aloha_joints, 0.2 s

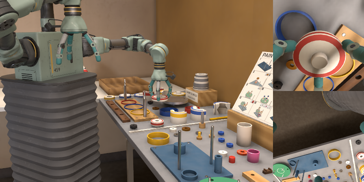R joints 118 41 -78 122 -102 130 130, 341 -171 370, 0 0 -100, 0 100 0, 142, tips 0 -82 147, 71 41 147, -71 41 147. L joints 92 78 -100 117 -124 100 -62, 381 419 110, 0 0 -100, 34 -94 0, 81, tips 0 50 146, 42 -24 146, -41 -24 146. Torso joints 381. Base. Camera 1078 -959 473, -51 83 -21, 86 52 -2
[1.605, 1.362, -1.738, 2.039, -2.161, 1.740, -1.084, 0.57, 0.000, 0.050, 0.146, 0.042, -0.024, 0.146, -0.041, -0.024, 0.146, 2.055, 0.724, -1.359, 2.125, -1.786, 2.266, 2.267, 1.00, 0.000, -0.082, 0.147, 0.071, 0.041, 0.147, -0.071, 0.041, 0.147, 0.381, 0.000, 0.000, 0.000]

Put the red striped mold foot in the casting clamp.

[1.605, 1.357, -1.738, 2.037, -2.162, 1.742, -1.082, 0.47, 0.000, 0.034, 0.144, 0.020, -0.011, 0.141, -0.019, -0.011, 0.142, 2.053, 0.727, -1.363, 2.122, -1.789, 2.265, 2.259, 1.00, 0.000, -0.082, 0.147, 0.071, 0.041, 0.147, -0.071, 0.041, 0.147, 0.381, -0.050, 0.034, 0.019]
